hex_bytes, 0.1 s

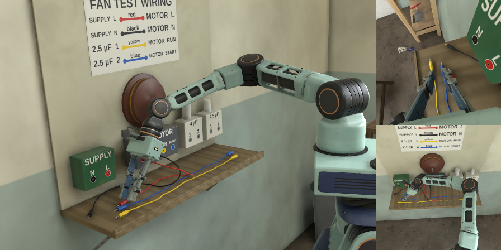R -209 540 1246, -35 83 -44, -76 2 65, 25. Camera 588, -1 26 97, 100 5 0

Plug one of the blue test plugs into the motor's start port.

800800800800800800D71
